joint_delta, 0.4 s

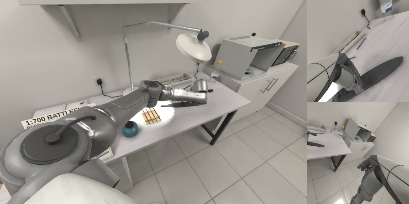R joints 54 68 -25 127 66 -98 58, 602 -303 356, 0 0 -100, 100 0 0, 104, tips 9 -10 133, 25 112 135, 7 113 135, -11 113 131. L joints 70 26 -80 55 44 -74 98, 841 203 40, 0 0 -100, -72 -69 0, 0, tips 18 -42 122, 20 -58 124, 7 -47 78, -11 -44 69. Torso joints 672. Base. Head 34 41. Camera 125 46 628, 62 43 -66, 57 -82 0

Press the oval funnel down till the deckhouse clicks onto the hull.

L501502502503501497499500t500497499i501503499m500500499r500500498
